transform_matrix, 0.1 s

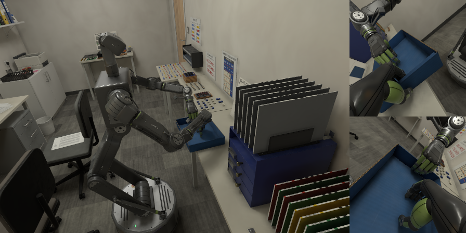R 478 8 16, 0 1 -100, 2 100 1, 47, tips 14 15 123, 21 74 125, 4 79 125, -13 80 121, -27 82 110. L 462 180 19, 0 -8 -100, 4 100 -8, 2, tips 15 -43 123, 20 -60 124, 4 -59 123, -12 -58 121, -27 -61 109. Base. Camera 180 -1100 834, 11 86 -50, 98 -19 -10
right matrix: -1.000 0.023 0.005 0.478 0.023 1.000 0.011 0.008 -0.004 0.011 -1.000 0.016; gripper: 0.047; thumb: 0.014 0.015 0.123; index: 0.021 0.074 0.125; middle: 0.004 0.079 0.125; ring: -0.013 0.080 0.121; little: -0.027 0.082 0.110
left matrix: -0.999 0.035 -0.005 0.462 0.035 0.996 -0.077 0.180 0.002 -0.077 -0.997 0.019; gripper: 0.002; thumb: 0.015 -0.043 0.123; index: 0.020 -0.060 0.124; middle: 0.004 -0.059 0.123; ring: -0.012 -0.058 0.121; little: -0.027 -0.061 0.109
base: 0.000 0.000 0.000

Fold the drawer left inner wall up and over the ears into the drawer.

right matrix: -1.000 0.024 -0.002 0.476 0.024 1.000 0.008 0.005 0.002 0.008 -1.000 0.015; gripper: 0.057; thumb: 0.015 0.009 0.124; index: 0.021 0.085 0.126; middle: 0.004 0.085 0.126; ring: -0.013 0.086 0.121; little: -0.027 0.087 0.110
left matrix: -0.999 0.044 0.004 0.463 0.044 0.998 0.035 0.174 -0.002 0.035 -0.999 0.017; gripper: 0.000; thumb: 0.019 -0.063 0.114; index: 0.020 -0.050 0.121; middle: 0.004 -0.055 0.123; ring: -0.012 -0.056 0.120
